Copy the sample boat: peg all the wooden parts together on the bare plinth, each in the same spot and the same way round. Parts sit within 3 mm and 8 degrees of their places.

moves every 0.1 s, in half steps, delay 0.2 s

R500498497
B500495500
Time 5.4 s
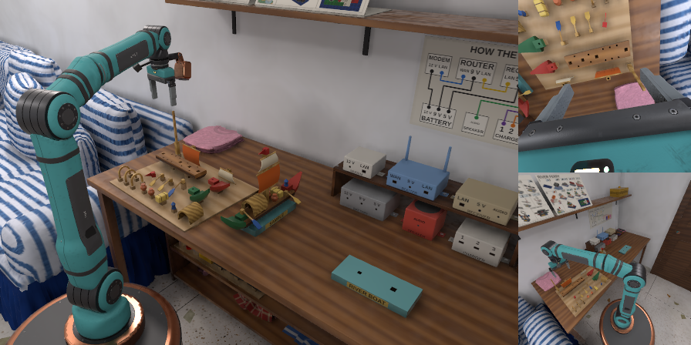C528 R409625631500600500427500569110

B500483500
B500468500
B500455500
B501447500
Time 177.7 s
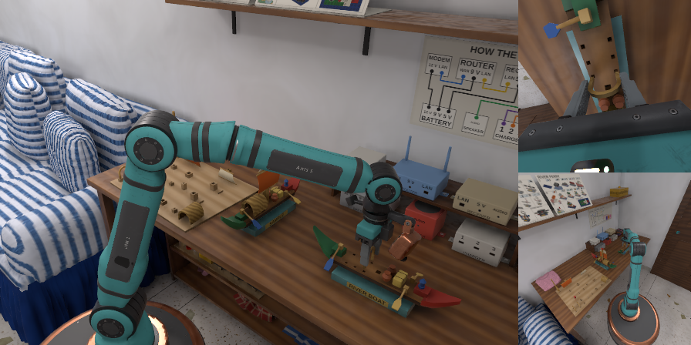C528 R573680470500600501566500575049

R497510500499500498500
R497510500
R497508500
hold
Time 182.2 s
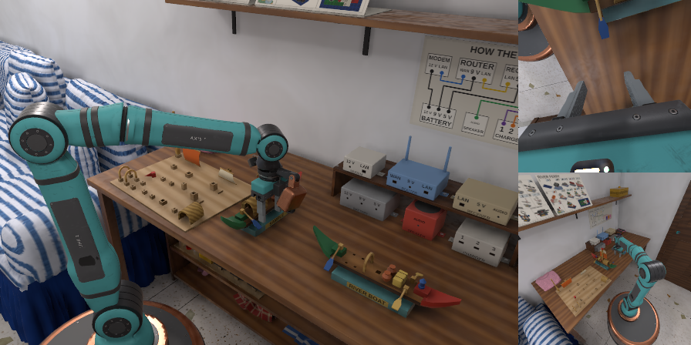C528 R502669508501600500567500575062

R368498571
R369498573
R370498577
R373498580
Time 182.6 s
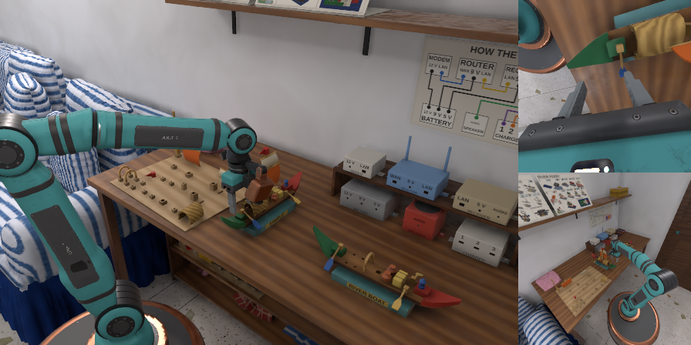C528 R481669519501600500567500574062

R376498583
R377496585501502501500
R378498589
R380498591
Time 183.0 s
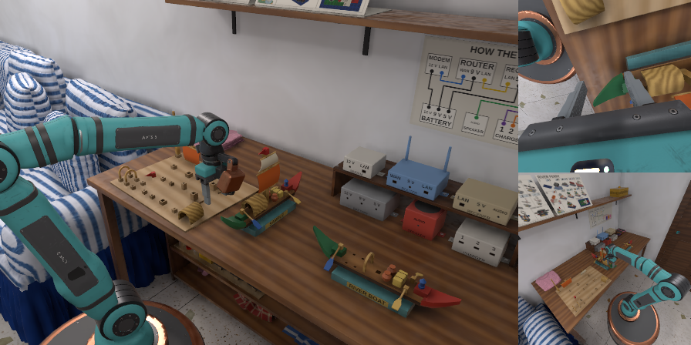C528 R461669532501600500567499574062

R383498594
R386496597
R386498600
R387498602
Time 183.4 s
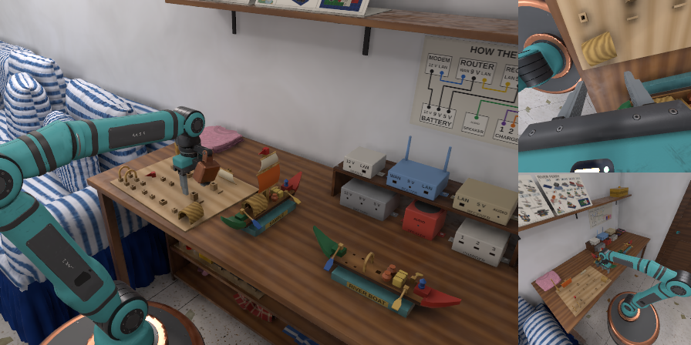C528 R442670547501600499568500574062

R389498603
R390498605
R388498606
R388498606503502503500
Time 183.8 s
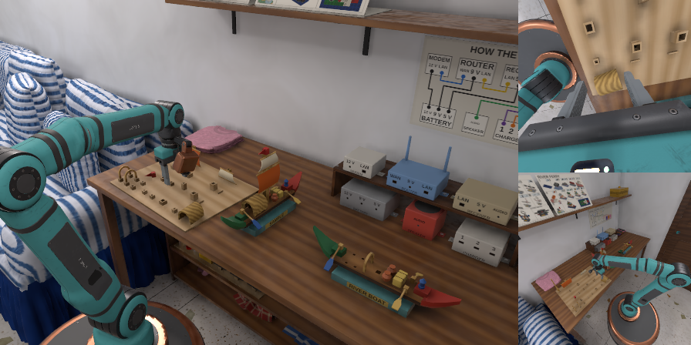C528 R424670563501600499568499574062

R387498605
R386498603
R385498602
R384500601500500503500
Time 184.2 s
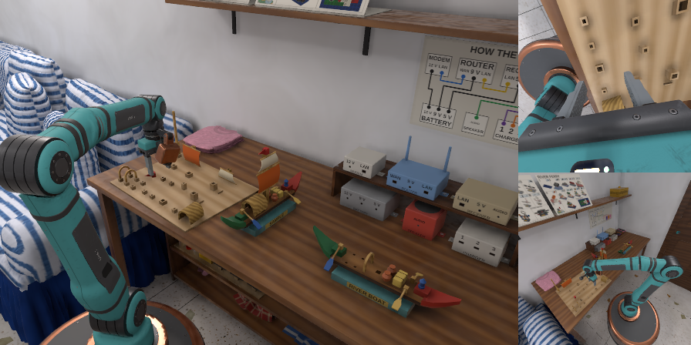C528 R407670579501600500568499573062

R384502598
R384508596
R388520589
R399534579
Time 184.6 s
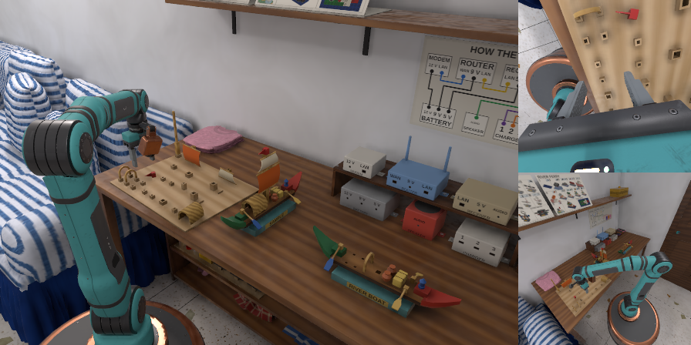C528 R389670595501600500568500573062

R420546559
R446552539
R471544522
R488532508
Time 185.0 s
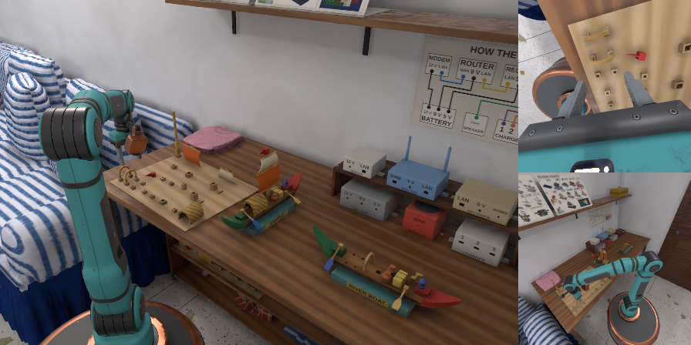C528 R375677605500600500568500573062

R496518501
hold
hold
hold
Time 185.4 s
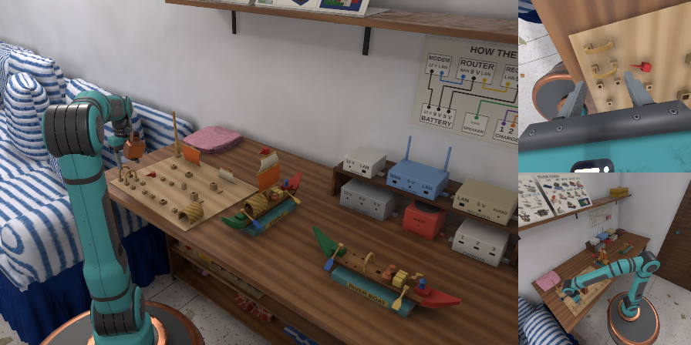C528 R374681607500600500568500573062

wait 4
R503498497
hold
hold
hold
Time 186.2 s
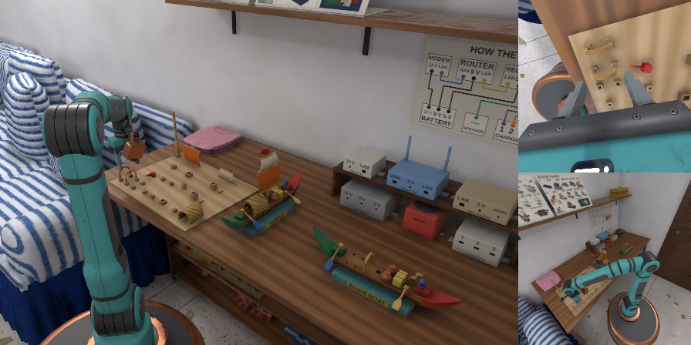C528 R374682607500600500568500573062

hold
R500526497
R499554496
R499568496
R500560497
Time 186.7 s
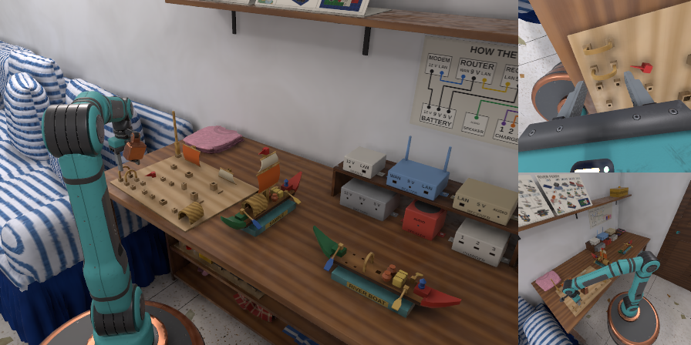C528 R374685607500600500568500573062

R500542497
R500526497
R500514497
hold
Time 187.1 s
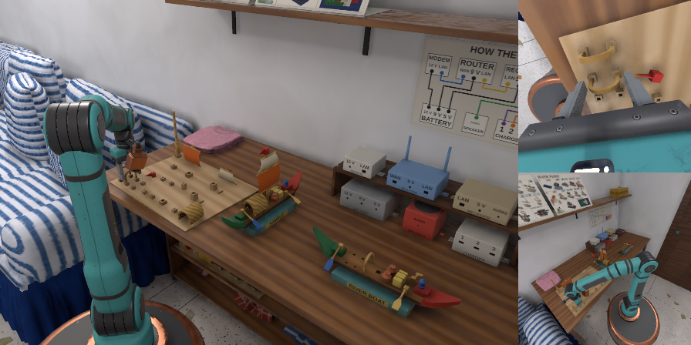C528 R374694607500600500568500573062

hold
hold
R500498497500500500460
R500498497500500500460
R500498497500500500460
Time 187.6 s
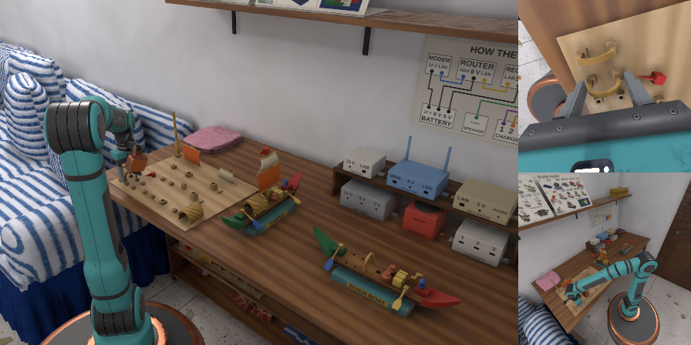C528 R374695607500600500568500573062

R500498497500500500490
R500498497501500501490
R500498497501500501490
hold
hold
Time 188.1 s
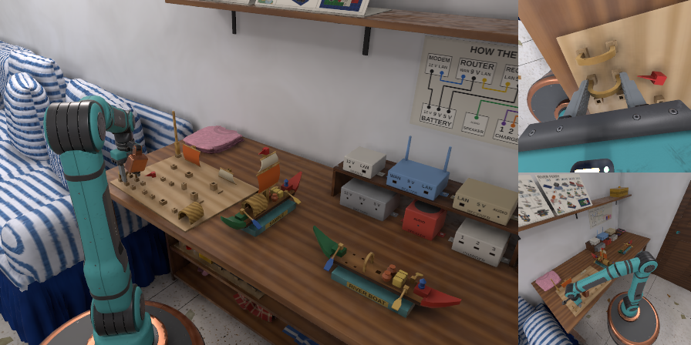C528 R374695606500600500568500573049

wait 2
R500482497
R503464497
R516448488
R532442476
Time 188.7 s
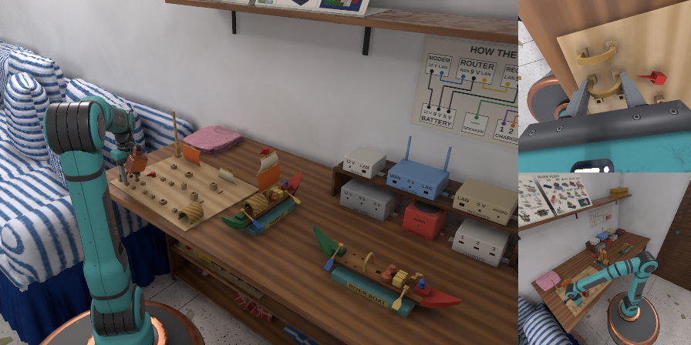C528 R374694606499600500568500573049

R561444454
R584450435
R602458419
R609466409500500497500
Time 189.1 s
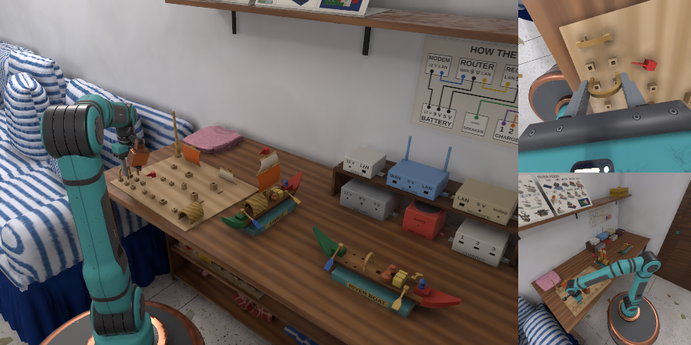C528 R380685602499600500568501573049

R610468404
R608468402
R609468399
R609466399
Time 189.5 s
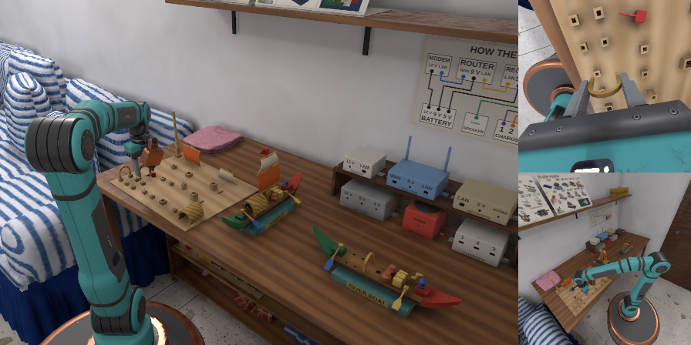C528 R397680589499600501568500573049

R606466399499498499500
R604464398
R605464398
R605462399
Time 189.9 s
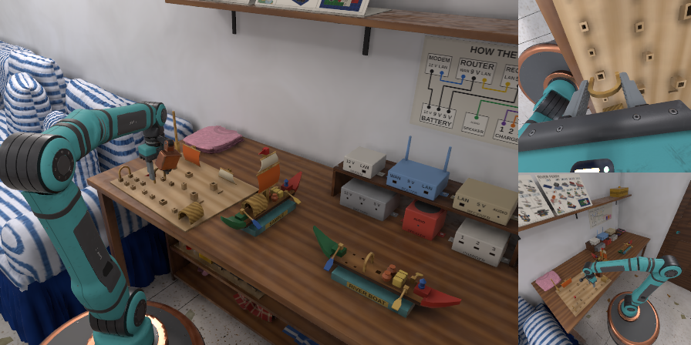C528 R414675573499600501568500573049

R605464399
R605466399
R607468400
R610470401
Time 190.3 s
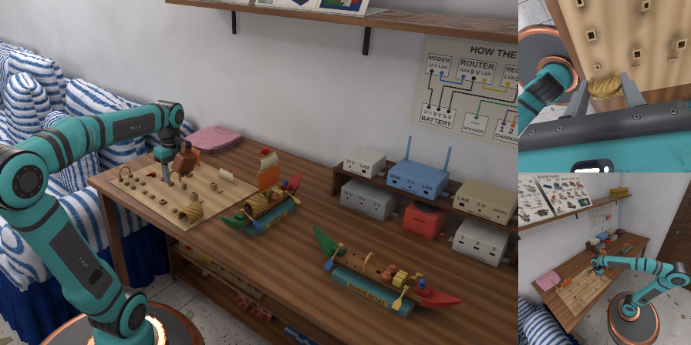C528 R431669557499600501568500574049

R612472403
R614474405
R616476408499498499500
R620482410
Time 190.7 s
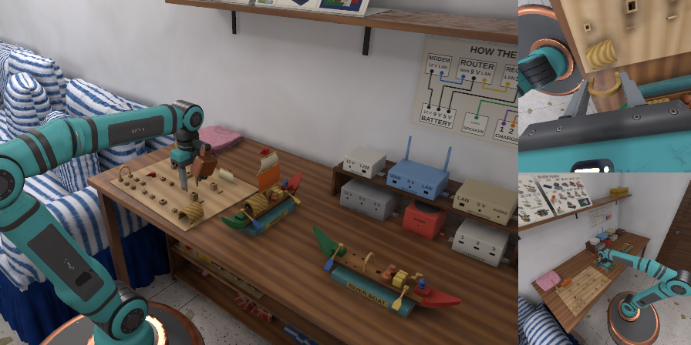C528 R448664542499600501568500574049

R623486413
R626490416
R628494418
R631496421
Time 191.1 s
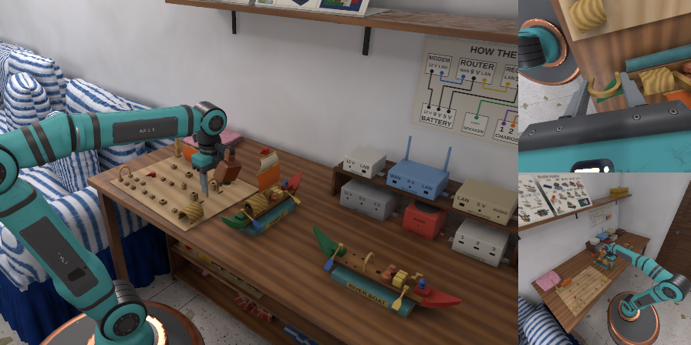C528 R467661528499600501567500574049

R630500424
R633502427497498497500
R633506430
R634508431
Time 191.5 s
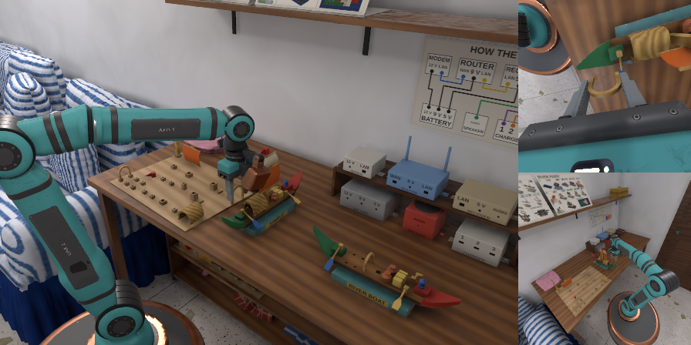C528 R488661516499600501567500574049

R636510433
R636512434
R637512435
R636512436
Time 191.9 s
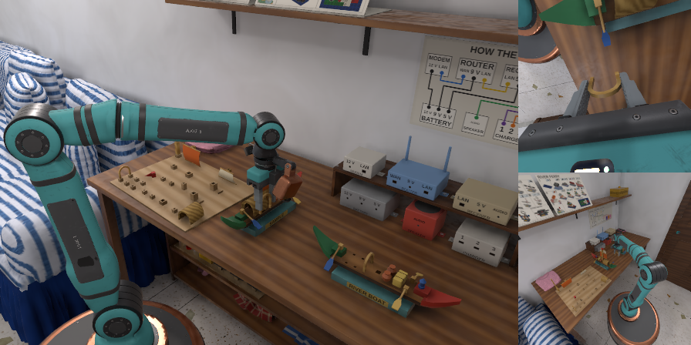C528 R509662505499600500566500575049

R635510435
R635510435502498499500
R632510432
R631510431
